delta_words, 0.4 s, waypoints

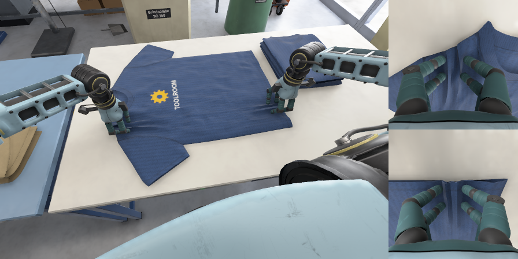R 321 526 426, 0 100 0, 16 0 -99, 33, tips 19 -26 130, 19 23 129, -19 23 130, -19 -23 130. L -264 527 333, 0 100 0, -16 0 99, 30, tips 19 25 129, 19 -21 129, -19 -22 129, -19 22 129. Base. Camera 542, 0 86 52, 100 0 0

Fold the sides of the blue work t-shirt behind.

R down 1 tipaway 0 open 3t500497501i500505501m500505501r500495501 L down 2 away 1 tipaway 0 open 4t500503502i500494502m500494502r500506502 B500500500
